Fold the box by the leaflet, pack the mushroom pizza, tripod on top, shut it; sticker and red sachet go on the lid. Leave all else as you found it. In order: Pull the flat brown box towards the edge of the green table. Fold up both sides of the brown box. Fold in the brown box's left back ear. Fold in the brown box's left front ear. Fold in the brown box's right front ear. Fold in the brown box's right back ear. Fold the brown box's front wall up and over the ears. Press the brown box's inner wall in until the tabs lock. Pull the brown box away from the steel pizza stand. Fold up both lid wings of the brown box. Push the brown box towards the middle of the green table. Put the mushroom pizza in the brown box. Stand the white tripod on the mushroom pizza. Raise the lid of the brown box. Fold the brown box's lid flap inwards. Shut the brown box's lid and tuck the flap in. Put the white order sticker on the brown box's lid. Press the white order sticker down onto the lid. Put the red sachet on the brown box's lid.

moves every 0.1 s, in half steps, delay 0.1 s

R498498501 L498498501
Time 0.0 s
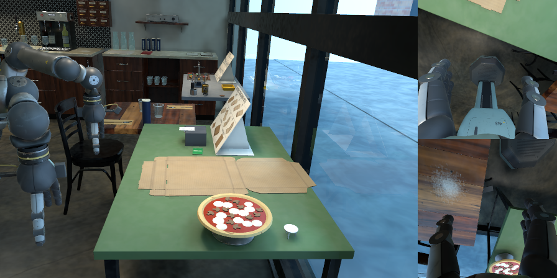C522 R414619408501600501468500595126t500425645i523574647m500574647r477574647e340554387 L404622529500600500532500405126t500576645i523426647m500426647r477426647e331551557

R498494501 L497496502
R497488502e503490501 L497488502e502490499
R497478502e502478499 L497478502e503480501
R497466502e503468498 L497468499e503470501
R497458499e503460501 L497460499e503462498
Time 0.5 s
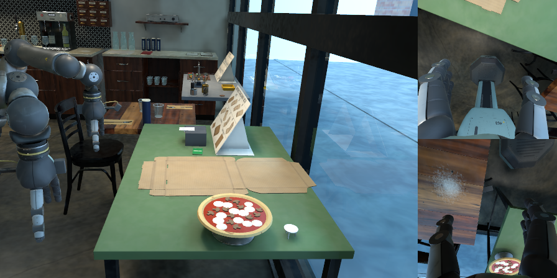C522 R413615408501600501468500595126t500425645i523574647m500574647r477574647e340549387 L404617529500600500532500405126t500576645i523426647m500426647r477426647e331547557

R498450501e503456505 L498452501e501458495
R497446502e501454509 L497448502e499458491
R497452502e501456506 L497452502e499458494
R497458502e503460501 L497458502e501460497
R498460501e504462500 L498460501e503462498
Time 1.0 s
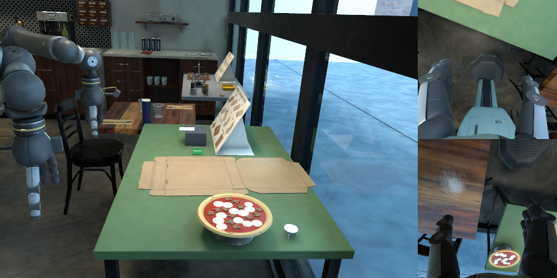C522 R413602408501600501468500595126t500425645i523574647m500574647r477574647e340537388 L404604529499600500532500405126t500576645i523426647m500426647r477426647e330535556

R498458501e504460502 L498458501e503460498
R497460502e503460501 L497460502e503462501
R497458502e503460501 L497460502e502462499
R497458502e504460500 L498460501e502460499
R498458501e504460500 L498458501e503460498
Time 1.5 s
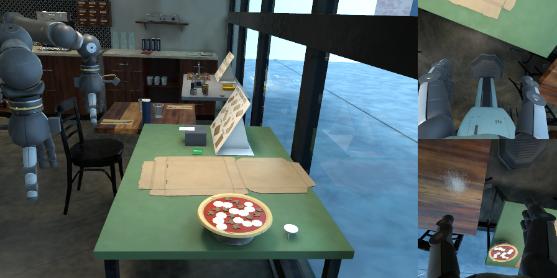C522 R413590408501600501468500595126t500425645i523574647m500574647r477574647e340526388 L404593528500600500532500405126t500576645i523426647m500426647r477426647e330524556

R498458501e503460501 L497458502e503462498
R497456502e502458503 L497456502e502460499
R497456502e503458501 L497456502e502460499
R497458502e504460500 L497458502e503460501
R497458502e503460501 L498458501e503460498
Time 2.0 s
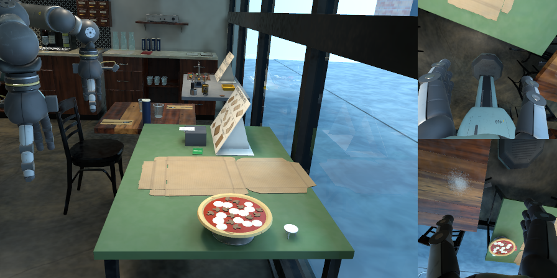C522 R414579408501600501468500595126t500425645i523574647m500574647r477574647e340514388 L404581529500600500532500405126t500576645i523426647m500426647r477426647e330512556

R498458501e503460501 L498460501e503460498
R497456499e503458501 L497458502e502460499
R496458500e503460501 L497458502e503460501
R497460502e503460498 L496460500e503460501
R497466502e506464494 L496468500e506462506
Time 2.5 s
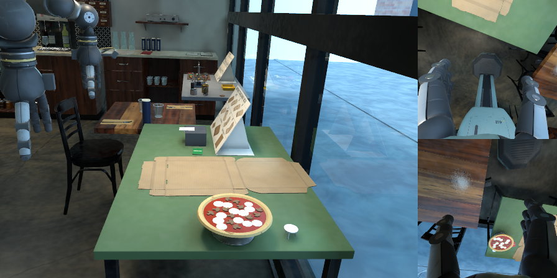C522 R414568408501600501468500595126t500425645i523574647m500574647r477574647e340503388 L404570528500600500532500405126t500576645i523426647m500426647r477426647e330501556

R497476502e505472493 L497478502e507472508
R498486501e503486498 L498486501e505486501
hold
L497498502
hold
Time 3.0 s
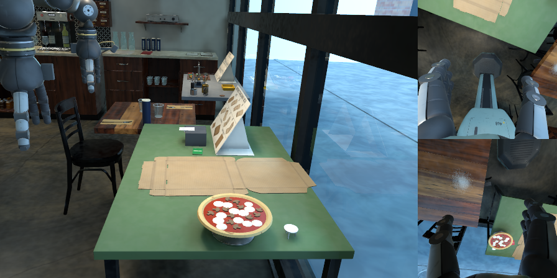C522 R414565408500600501468499595126t500425645i523574647m500574647r477574647e340499387 L404568529499600500532500405126t500576645i523426647m500426647r477426647e331497557

hold
hold
B501502499
B506509495
B512518490
B518527485
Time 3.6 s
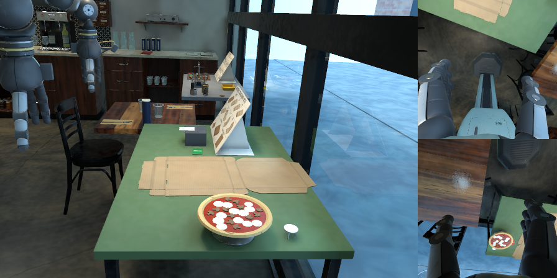C522 R413565409501600501470499595126t500425645i523574647m500574647r477574647e340499391 L405567530500600500530500405126t500576645i523426647m500426647r477426647e333497561

B523535481
B528542477
B532548474
B535552471
B536553470
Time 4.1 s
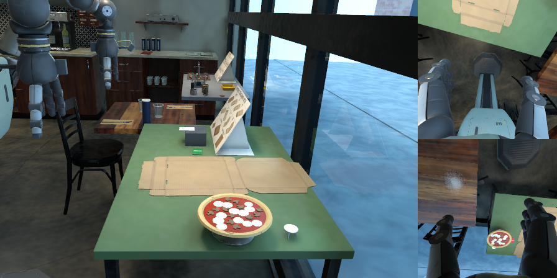C522 R415565427501600501479500598126t500425645i523574647m500574647r477574647e340499414 L418568548499600500521500402126t500576645i523426647m500426647r477426647e348497584

B537554470
B536553471
B534550472
B531546474
R495498499 B527541477
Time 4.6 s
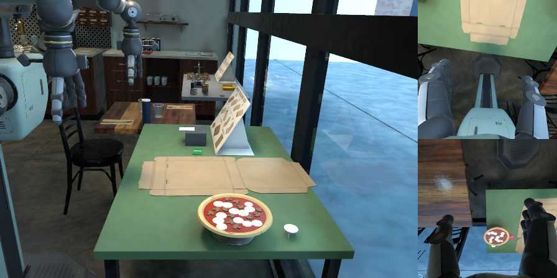C522 R419565447501600500490500599126t500425645i523574647m500574647r477574647e342499442 L435568567499600500511500401126t500576645i523426647m500426647r477426647e370497610

B522533482
B516525486
B511517490
B505508495
hold
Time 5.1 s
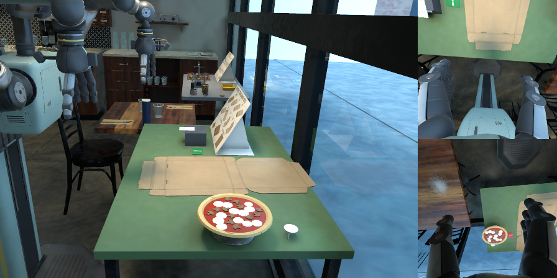C522 R421565455501600500494500600126t500425645i523574647m500574647r477574647e344499454 L443568574499600499506500400126t500576645i523426647m500426647r477426647e380497621

hold
hold
hold
hold
hold
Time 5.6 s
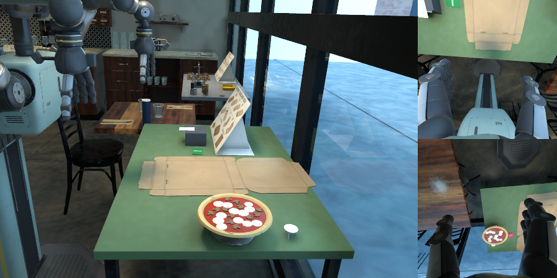C522 R420565454501600501494500600126t500425645i523574647m500574647r477574647e344499454 L443567573499600500506500400126t500576645i523426647m500426647r477426647e380497620

hold
hold
Rt500501500i500499500m500499500r500499500 L501508506500486500500t500499500i500501500m500501500r500501500
Rt500504500i500496500m500496500r500496500 L509520511500466500500t500495500i500505500m500505500r500505500
Rt500507500i500492500m500492500r500492500 L518536520500444500500t500492500i500508500m500508500r500508500
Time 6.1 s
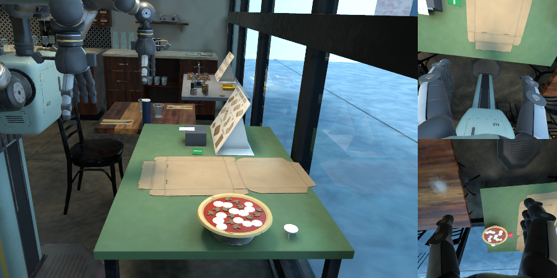C522 R420565454501600501494499600126t500426645i523572647m500572647r477572647e344499454 L444570574499600500518500402126t500574645i523428647m500428647r477428647e382498622

Rt500510500i500491500m500491500r500491500 L526548524499424498500t500490500i500510500m500510500r500510500e537526525
Rt500510500i500490500m500490500r500490500 L529558527499410498500t500490500i500510500m500510500r500510500e540530525
Rt500509499i500490499m500490499r500490499 L528560528500402500500t500491500i500510500m500510500r500510500e541532523
Rt500507499i500489499m500489499r500489499 L528560528500402500500t500493500i500510500m500510500r500510500e540534521
Rt500506500i500490500m500490500r500490500 L529560527501404497500t500494500i500511500m500511500r500511500e542540522
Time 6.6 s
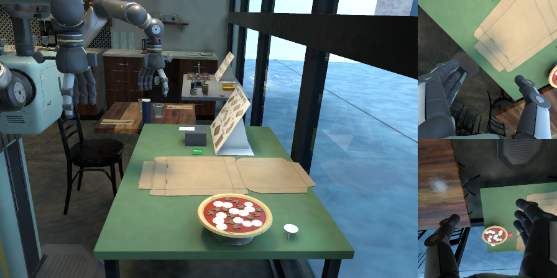C522 R420565455501600500494500600098t500440645i523556646m500556646r477556646e344499454 L452585581499600500585500448099t500560646i523444647m500444647r477444647e392507629

Rt500506500i500490500m500490500r500490500 L529560527501402497500t500494500i500511500m500511500r500511500e542542522
Rt500507500i500489500m500489500r500489500 L530560529499402498500t500493500i500511500m500511500r500511500e537538516
Rt500509500i500495500m500495500r500495500 L530560529500402500500t500492499i500509500m500509500r500509500e535540512
Rt500510500i500495500m500495500r500495500 L529560527500404500500t500491499i500505500m500505500r500505500e537548513
Rt500510500i500496500m500496500r500496500 L529560527499404498500t500491500i500503500m500503500r500503500e538550515
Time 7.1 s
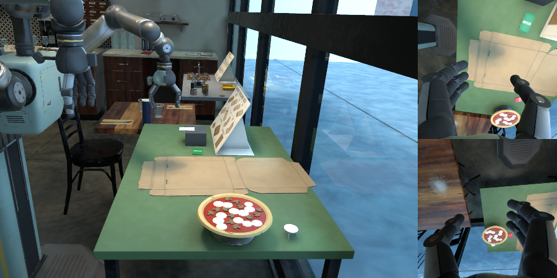C522 R420565455501600501494500600077t500449645i523544647m500544647r477544647e344499454 L461603588499600500593501537075t500551645i523458647m500458647r477458647e403518634

Rt500506500i500499500m500499500r500499500 L530560529499402498500t500494500i500500499m500500499r500500499e529542511
Rt500506500i500495500m500495500r500495500 L530560529499402498500t500494500i500505499m500505499r500505499e527540507
Rt500498499i500499500m500499500r500499500 L529558527500404500500t500501500i500501500m500501500r500501500
Rt500501499i500499500m500499500r500499500 L527556526500408500500t500499499
Rt500502500i500499500m500499500r500499500 L526554524499414498500t500498499i500500501m500500501r500500501
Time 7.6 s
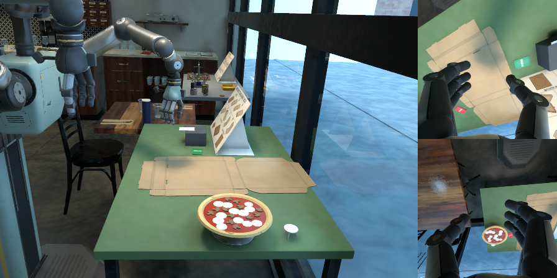C522 R420565455501600501494500600068t500454645i523540647m500540647r477540647e344499454 L470620595499600500527500596067t500546645i523460646m500460646r477460646e411531638

Rt500514499i500493500m500493500r500493500 L518540520501436497500t500486499i500506500m500506500r500506500
Rt500501500i500500501m500500501r500500501 L510524513500458500500t500499500i500499500m500499500r500499500
Rt500501500i500501500m500501500r500501500 L503510505500478500500t500500501i500498500m500498500r500498500
Rt500497500i500503500m500503500r500503500 Lt500503500i500497500m500497500r500497500
Lt500501500
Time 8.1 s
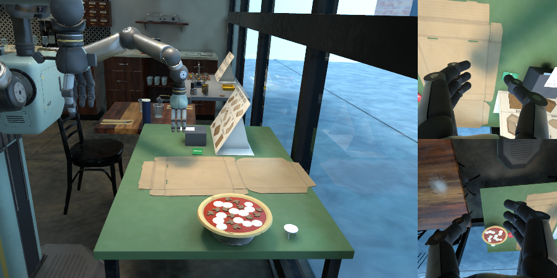C522 R420565455501600501494500600062t500459645i523539647m500539647r477539647e344499453 L473626598500600500491500600063t500541645i523460647m500460647r477460647e414538639

hold
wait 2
R496498505 L497498502
L495496503
hold
hold
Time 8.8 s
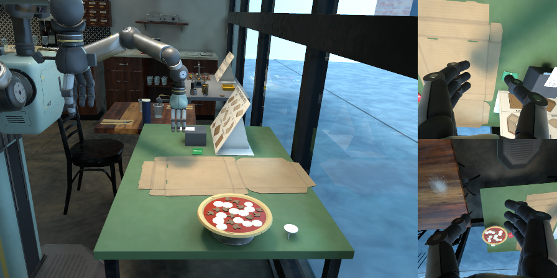C522 R420565455501600500494500600063t500459645i523540647m500540647r477540647e344499453 L473626598500600500491500600063t500542645i523460647m500460647r477460647e414537639

R498498504
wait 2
R496500500502500499500
R495500499503500498500
R491502496508502498500
R490506494511502498500
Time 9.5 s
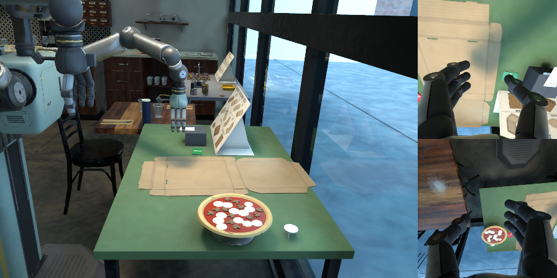C522 R420565455501600502494498600063t500459645i523540647m500540647r477540647e343501451 L473626598500600500491500600063t500542645i523460647m500460647r477460647e414537639

R489510493513502499500
R489512493517502497500
R487514494519504496500
R484516493521504497500
R485520495526502497500
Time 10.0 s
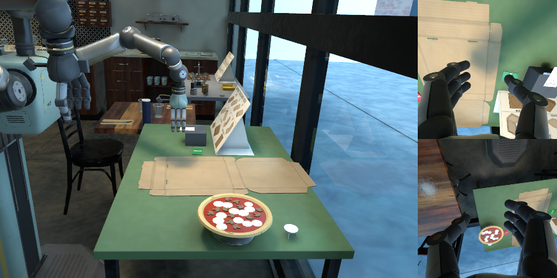C522 R417569452504598518497482598063t500459645i523540647m500540647r477540647e338508442 L473626598500600500491500600063t500542645i523460647m500460647r477460647e414538639

R487524498529500497500
R489526502530500496500
R490528506533498497500
R493532511535496496500
R497534518537494497500
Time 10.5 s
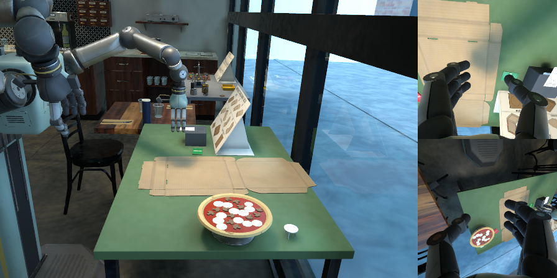C522 R415576452506589546496454589064t500459645i523540647m500540647r477540647e335524429 L473626598500600500491500600063t500542645i523460647m500460647r477460647e414538639

R499534526539492496500
R502532531539490496500
R503532542542488497500
R507528549542486497500e532594463
R511524559542482497500e542596469
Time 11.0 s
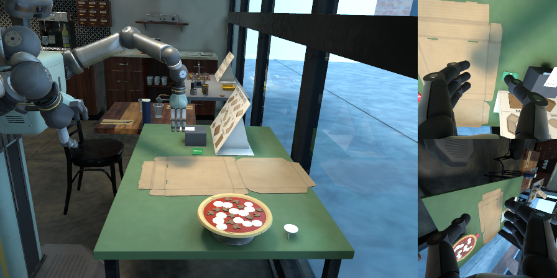C522 R416585461503565576487425564064t500459645i523540647m500540647r477540647e338547417 L473626598500600500491500600063t500542645i523460647m500460647r477460647e414537639

R513522566542478497500e552592477
R514518573538476499500e562588483
R517514578537476500500e571584496
R523520579530478504500e578582504
R534532580521484509500e585576511
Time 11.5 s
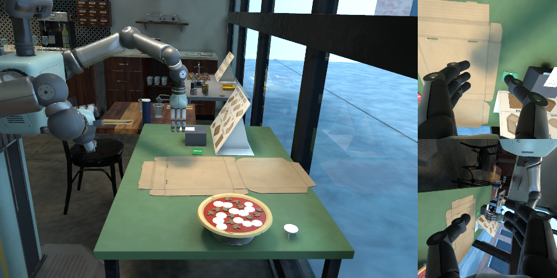C522 R420590480485532594476407528064t500459645i523540647m500540647r477540647e355571414 L473626598500600500491500600063t500542645i523460647m500460647r477460647e414537639

R546544584510488513500e593564521
R552556590499490519500e601554532
R553558596490490519500e607538542
R549554601483490519500e608524551
R541552603478490517500e604506556
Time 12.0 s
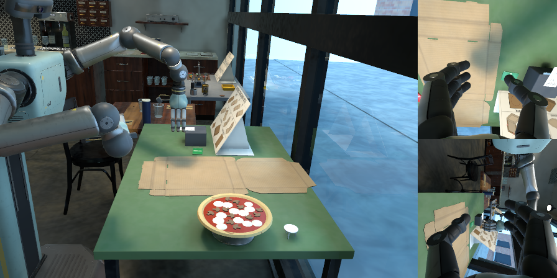C522 R434604504469526592488403523064t500459645i523540647m500540647r477540647e383584424 L473626598500600500491500600063t500542645i523460647m500460647r477460647e414537639

R535550605473490513500e602494561
R532548599468490509500e595480570
R529548594464492505500e590470573
R526544582462494501500e579456572
R523542572458496499500e572452576
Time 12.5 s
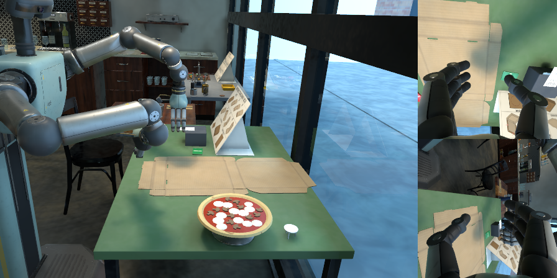C522 R444619531457546578495413549064t500459645i523540647m500540647r477540647e408577442 L473626598500600500491500600063t500542645i523460647m500460647r477460647e414537639

R525538559456498495500e564444579
R529536546456500491500e553440580
R532530532455500486500e545438578
R535524521456502484500e535438577
R541518511460504482500e525436576
